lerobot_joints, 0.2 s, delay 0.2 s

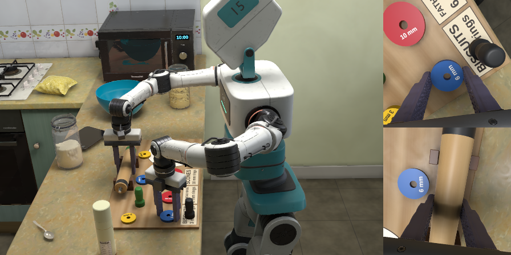R joints 85 12 -82 75 -97 95 -19, 513 -27 45, 1 1 -100, 99 -15 1, 43. L joints 115 54 -124 123 -84 71 -63, 377 235 25, 0 0 -100, -80 60 0, 55. Torso joints 391. Base. Camera 413 1594 1074, -8 -88 -47, -99 11 -4
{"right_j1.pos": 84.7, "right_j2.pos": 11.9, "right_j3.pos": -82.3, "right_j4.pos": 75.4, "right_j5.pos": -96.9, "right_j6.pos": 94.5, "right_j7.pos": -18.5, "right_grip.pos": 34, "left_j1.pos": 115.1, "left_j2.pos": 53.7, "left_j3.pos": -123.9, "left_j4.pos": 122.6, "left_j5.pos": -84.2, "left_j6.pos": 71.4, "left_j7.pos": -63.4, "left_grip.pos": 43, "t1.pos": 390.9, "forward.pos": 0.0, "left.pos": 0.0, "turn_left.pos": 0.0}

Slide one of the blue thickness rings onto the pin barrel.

{"right_j1.pos": 87.5, "right_j2.pos": 11.6, "right_j3.pos": -80.7, "right_j4.pos": 75.0, "right_j5.pos": -94.9, "right_j6.pos": 97.3, "right_j7.pos": -18.5, "right_grip.pos": 26, "left_j1.pos": 118.6, "left_j2.pos": 60.8, "left_j3.pos": -119.4, "left_j4.pos": 122.6, "left_j5.pos": -77.5, "left_j6.pos": 71.6, "left_j7.pos": -60.3, "left_grip.pos": 35, "t1.pos": 391.0, "forward.pos": 0.0, "left.pos": 0.0, "turn_left.pos": 0.0}
